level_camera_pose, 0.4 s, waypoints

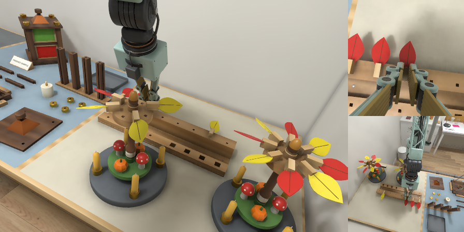R -21 425 664, 16 93 34, 91 0 -42, 11. Camera 512, 9 58 81, 99 -15 0
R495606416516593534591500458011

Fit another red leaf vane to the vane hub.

R495594414517593533588500453000
